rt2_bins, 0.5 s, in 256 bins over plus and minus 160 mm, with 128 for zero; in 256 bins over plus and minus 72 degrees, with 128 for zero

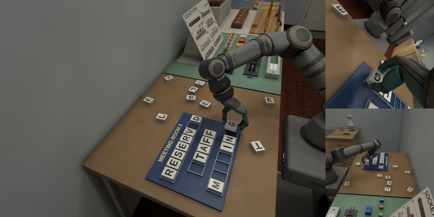R 379 148 56, 7 8 -99, -100 6 -6, 34, tips 12 17 104, 18 63 105, 3 64 105. Base. Camera 361 676 556, 36 -67 -65, -90 -43 -6

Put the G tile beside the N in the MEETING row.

0 125 132 119 128 127 131 194 128 128 128 128 128 128 128 128 128 128 128 128
